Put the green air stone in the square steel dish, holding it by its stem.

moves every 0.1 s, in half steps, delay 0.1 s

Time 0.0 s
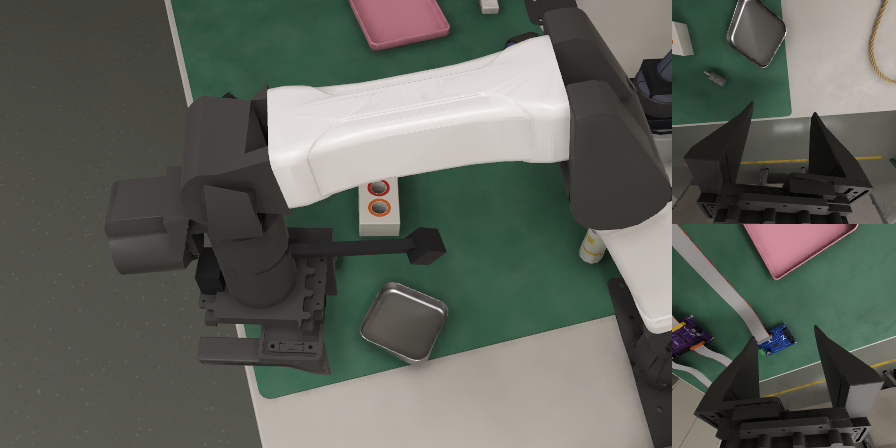C554 R489668490502600499507499400075 L498672342500600501506501400075

hold
L501500506
L504502517500500500491
L509502537
L517504560500500500493
L523502581
L528500600499500502492
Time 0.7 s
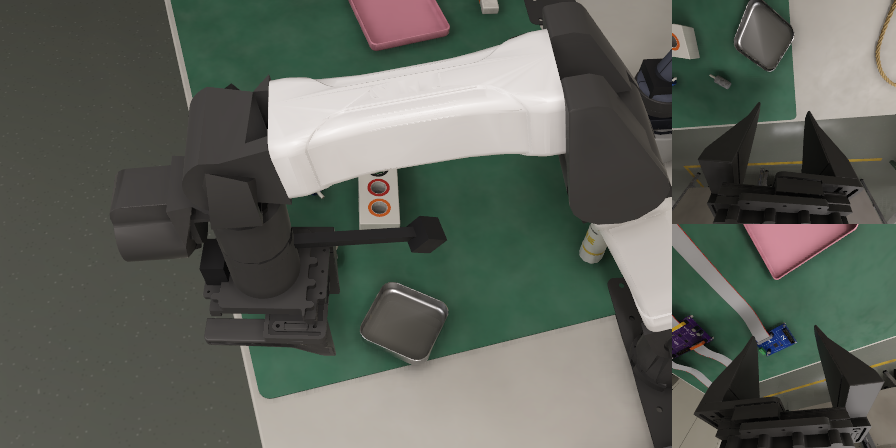C554 R489668490502600499507499400075 L499673348502600501506501400059

L529498614
L531498622499500502492
L531498622
L531498620499500502492
L530500618
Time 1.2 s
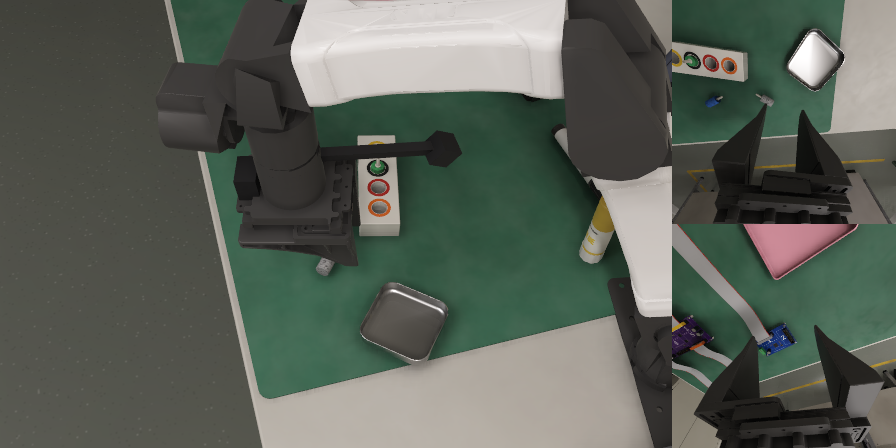C554 R489668490502600499507499400075 L504674371502600501506501400043

L528502617499500504493
L521508608
L518516596
L516528579
L511534559
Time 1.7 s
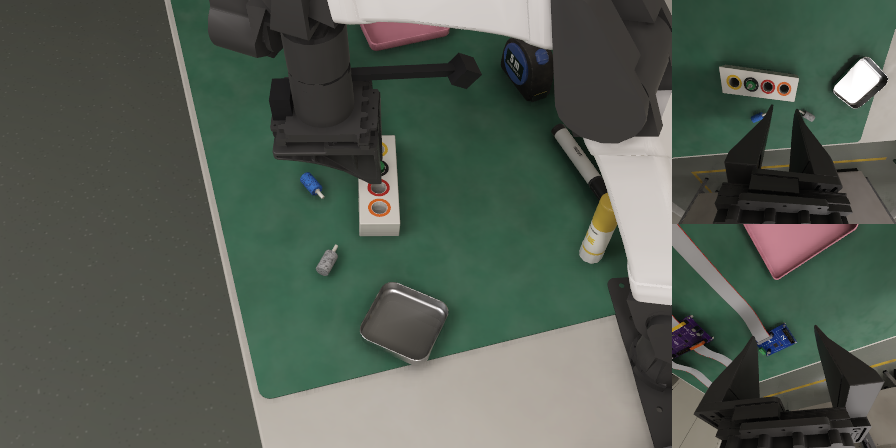C554 R489668490502600499507499400075 L511674395500600501507501400028

L504534540
L500528523497502503497
L501524510
L503520503496500499500
hold
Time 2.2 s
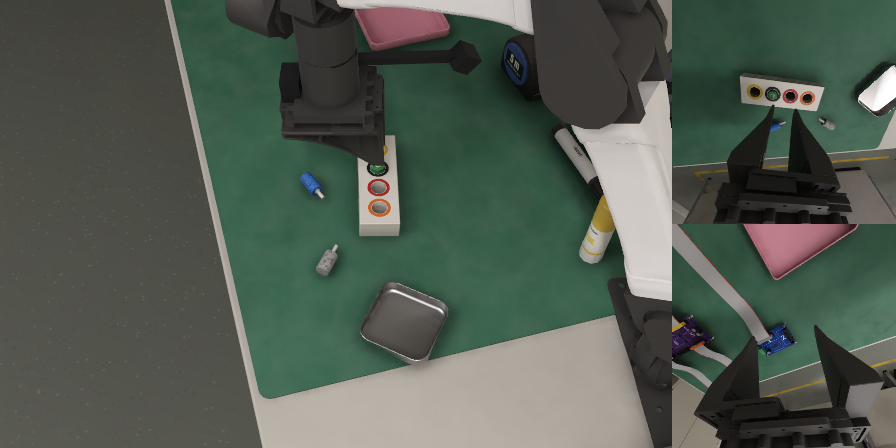C554 R489668490502600499507499400075 L512679404499600501506502400025

hold
hold
hold
L502514510
L501516518496500501500
L500526523497500505500
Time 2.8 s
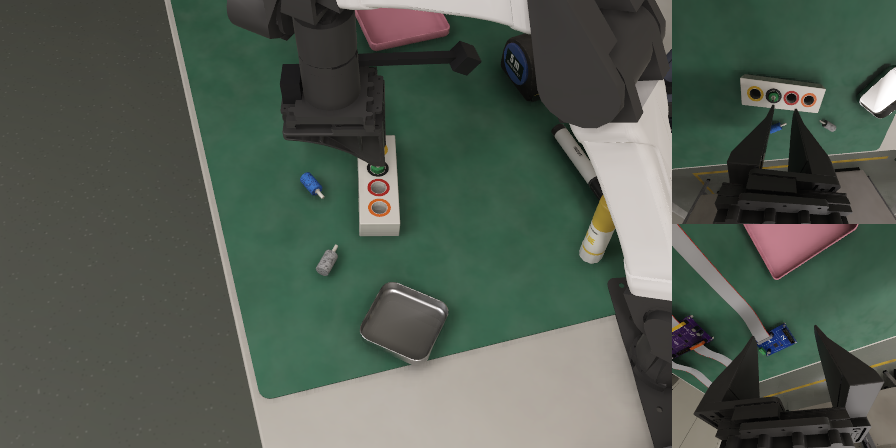C554 R489668490502600499507499400075 L512680404500600501506501400025

L495530522500500508500
L496536516500500508500
L499538504499500504500
L502532501499500502500
L504524501
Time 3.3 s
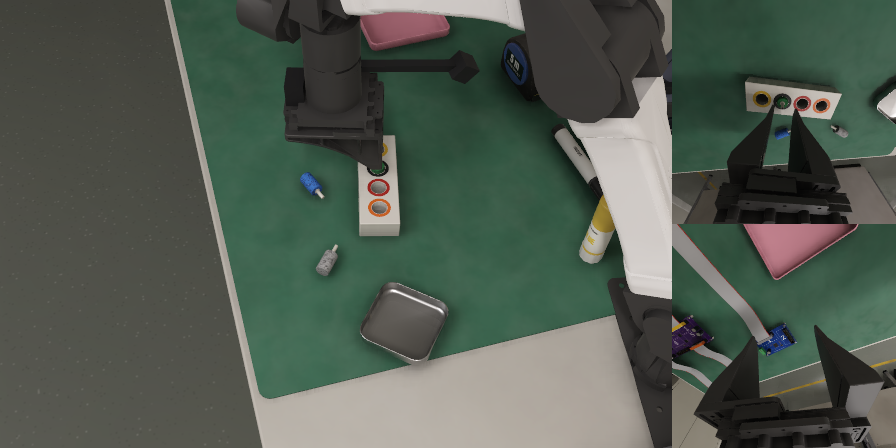C554 R489668490502600499507499400075 L512685408495600501506502400025

L504516501
L502510500
hold
hold
L500504502498500500497
L501500504
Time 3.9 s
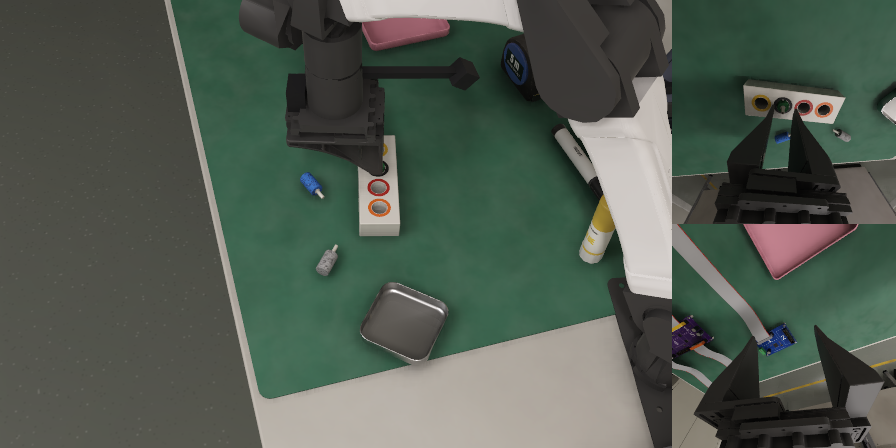C554 R489668490502600499507499400075 L512687408495600501506502400025

L499500504498500500497
hold
L497500503499500502497
hold
L499502502498500500497
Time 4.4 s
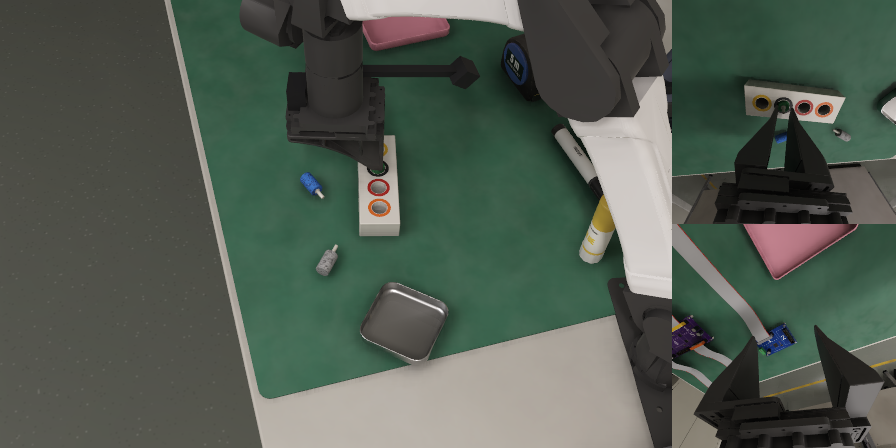C554 R489668490502600499507499400075 L512687408495600501506501400016

hold
L499502502498500500497
hold
L499502502498500500497
hold
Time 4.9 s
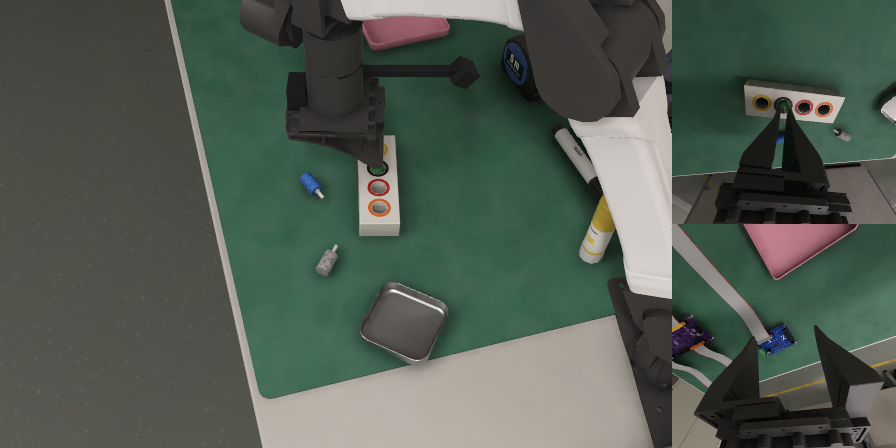C554 R489668490502600499507499400075 L512687408495600501506501400004

L499502502498500500497
hold
hold
L499500502
L499492502
L498482500498500500507
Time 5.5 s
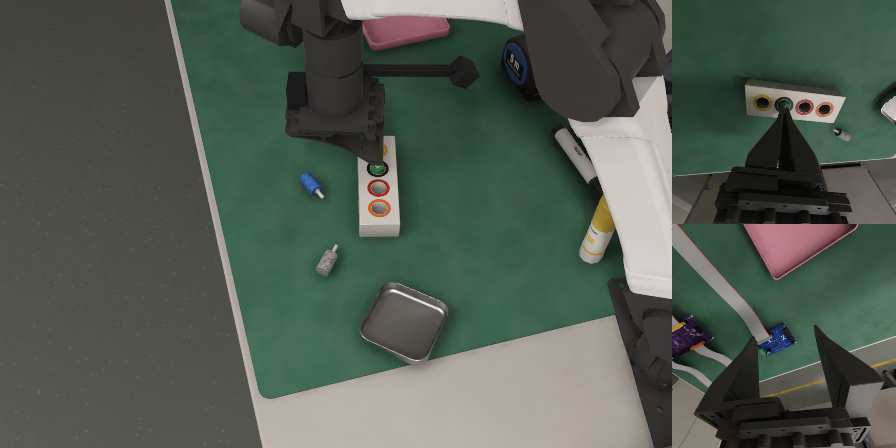C554 R489668490502600499507499400075 L512687408495600501506501400002

L498466500
L498450499
L499436490
L501430473
L506440441
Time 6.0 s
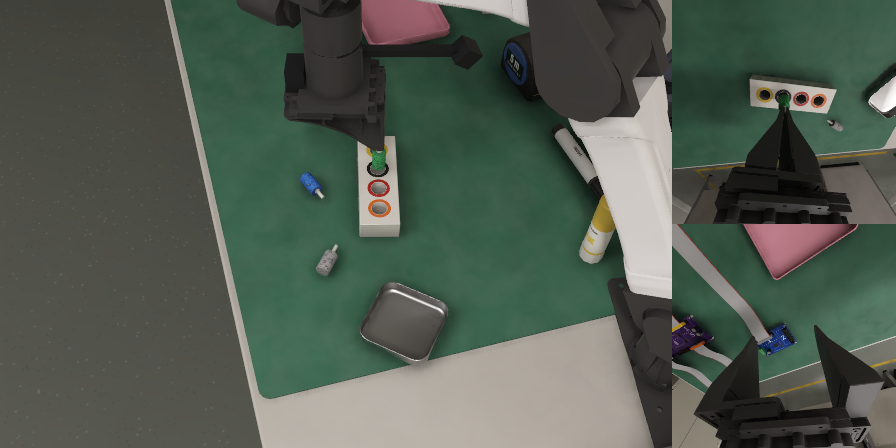C554 R489668490502600499507499400075 L512679407496600500506500400003

L508456409501500506507
L509474382
L514490367500500502500
L516498366
L516502370
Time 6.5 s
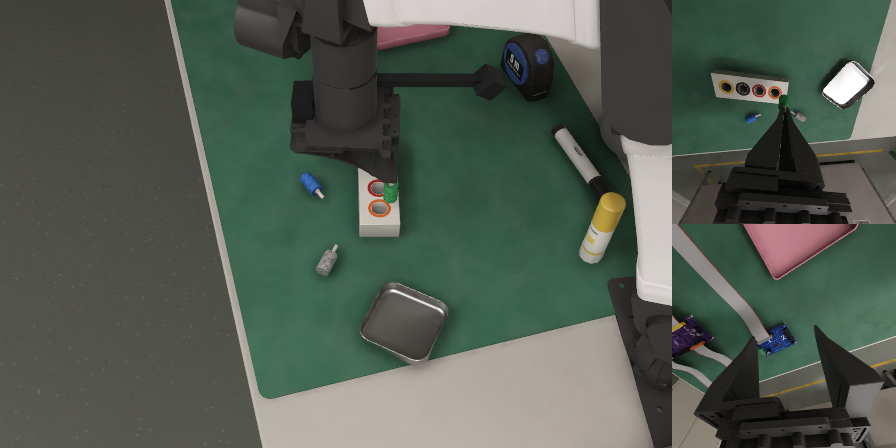C554 R489668490502600499507499400075 L514673386495600500506500400003

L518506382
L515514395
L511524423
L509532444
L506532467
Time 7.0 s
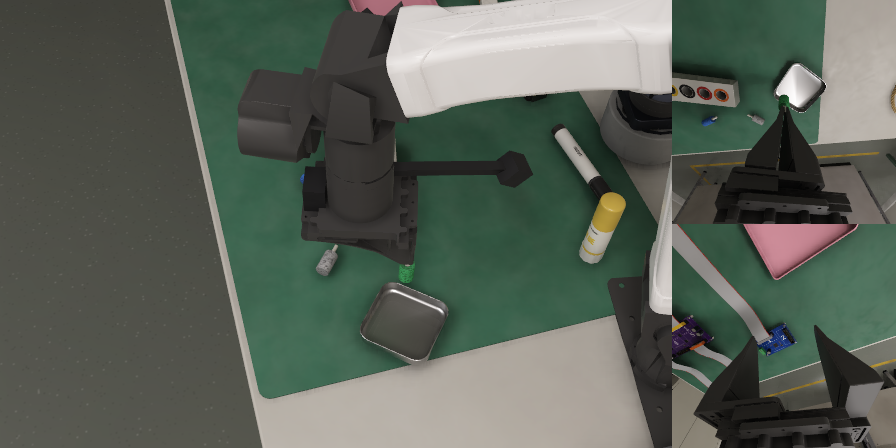C554 R489668490502600499507499400075 L517677363495600499506500400003

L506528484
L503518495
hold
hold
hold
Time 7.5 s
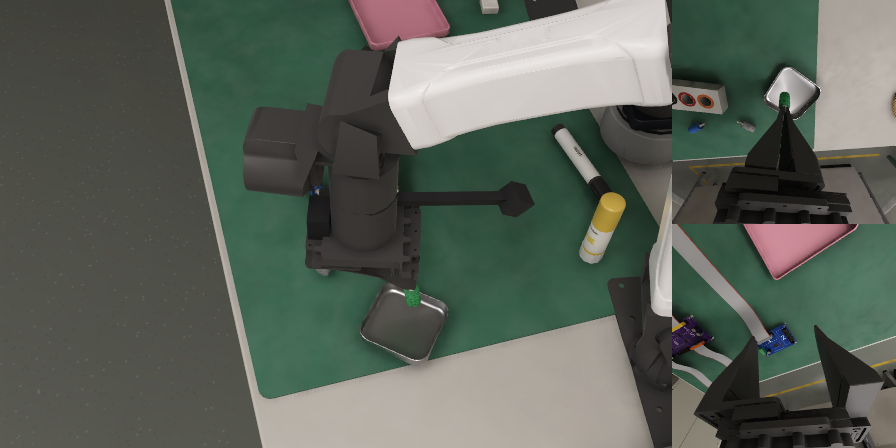C554 R489668490502600499507499400075 L517681361495600499506500400003

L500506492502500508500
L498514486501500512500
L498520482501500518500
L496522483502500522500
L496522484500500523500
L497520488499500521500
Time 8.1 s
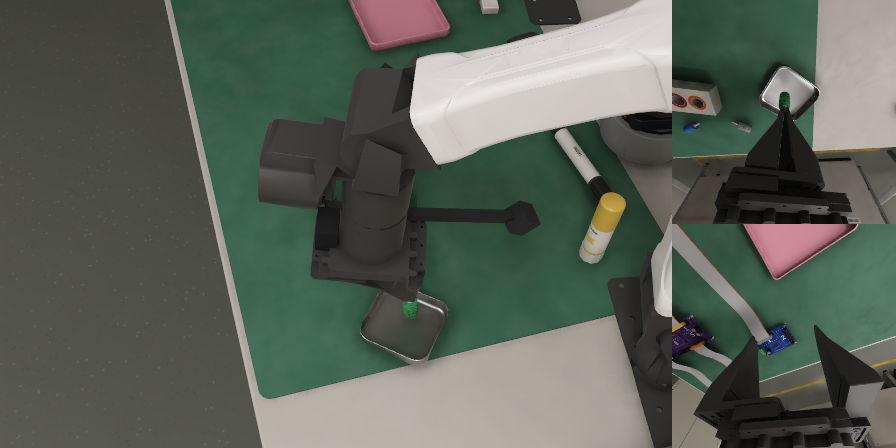C554 R489668490502600499507499400075 L517684358487599500506501400003

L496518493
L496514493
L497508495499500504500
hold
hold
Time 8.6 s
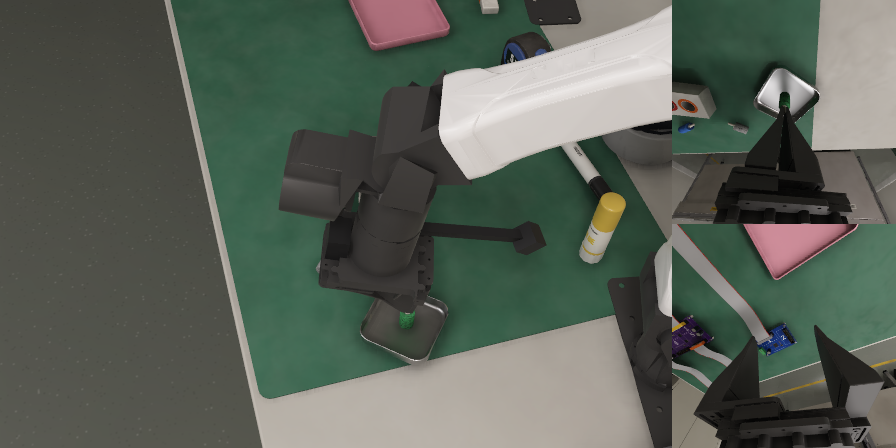C554 R489668490502600499507499400075 L517686358479598500506501400003

L496508493499500502532
hold
hold
hold
L501502496
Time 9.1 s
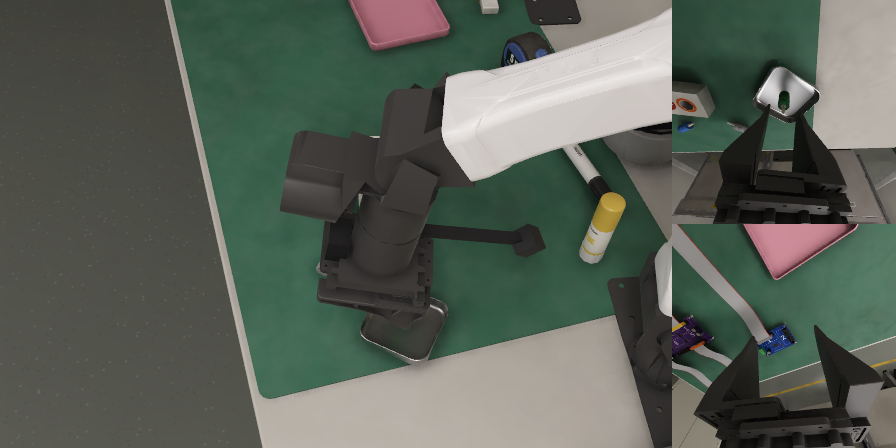C554 R489668490502600499507499400075 L516687357478598500506502400035

L501492496
L503478497
L504458499
L498432500
L492412500
L494408500
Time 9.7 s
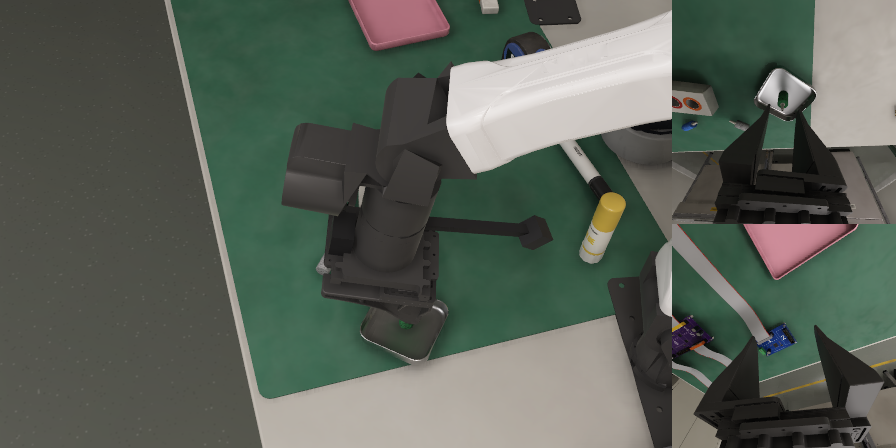C554 R489668490502600499507499400075 L517682358480598500505501400035

L497416497
L499430496
L500448498
L498462500
hold
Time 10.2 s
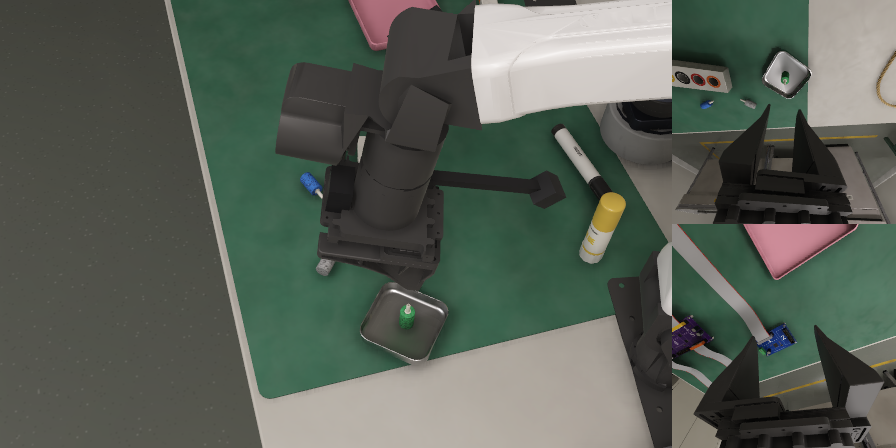C554 R489668490502600499507499400075 L517667358479598500505501400035

hold
hold
hold
hold
hold
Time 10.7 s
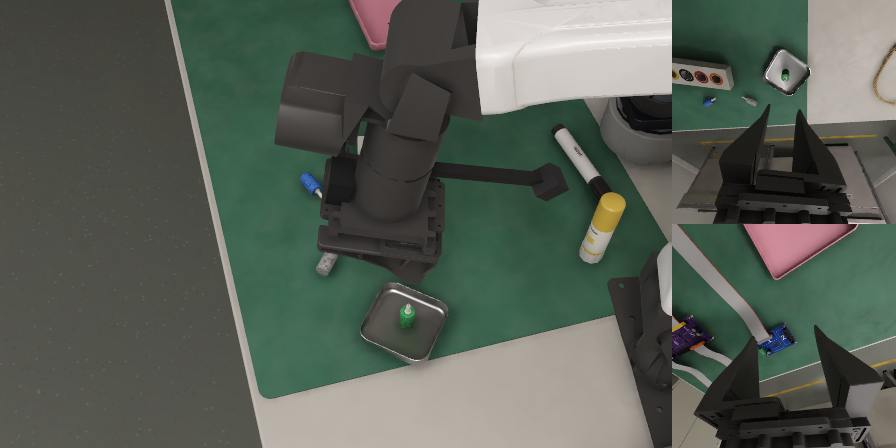C554 R489668490502600499507499400075 L517666358479598500505501400035

hold
hold
hold
hold
hold
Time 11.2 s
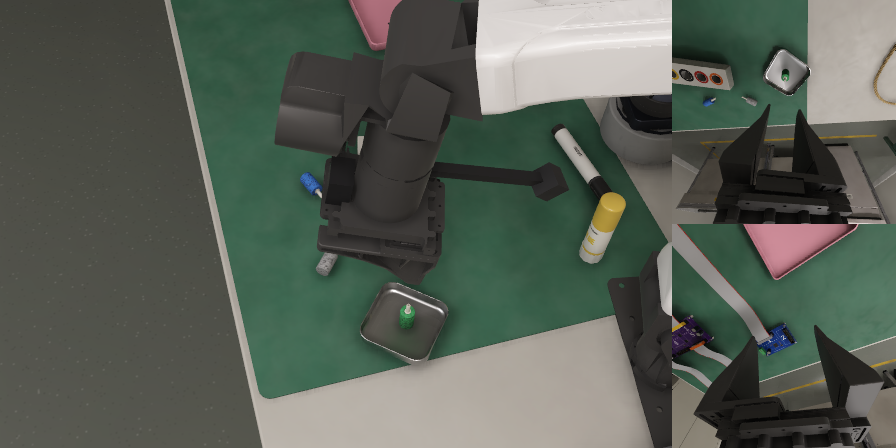C554 R489668490502600499507499400075 L517666358479598500505501400035

done
